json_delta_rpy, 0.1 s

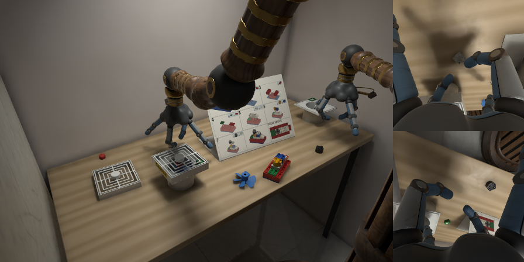R 391 -454 870, 0 0 -100, 45 89 0, 41, tips 0 -30 163, 146 0 158, 0 30 163, -143 0 160. L 684 179 825, 1 0 -100, 58 -81 0, 42, tips 0 31 163, 146 0 158, 0 -31 163, -144 0 159. Base. Camera -142 609 1432, 73 -46 -51, -54 -84 -2

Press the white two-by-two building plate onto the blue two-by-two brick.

{"left": {"position": {"x": 0.1, "y": 0.0, "z": -4.1}}}
